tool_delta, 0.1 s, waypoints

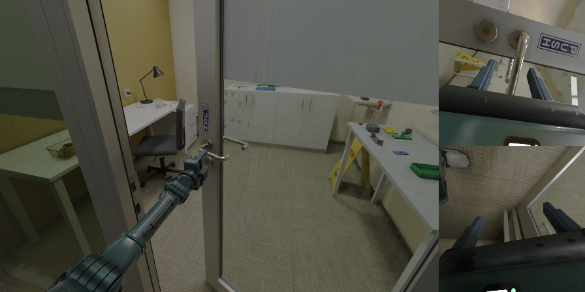R 184 797 186, 15 99 7, -13 -5 99, 110. L -56 401 701, 34 0 94, -1 -100 1, 60. Base. Head 13 26. Camera 1419, 0 44 90, 100 0 0

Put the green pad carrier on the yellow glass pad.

R500500500 L497500513500499500499 B499500500 E501500
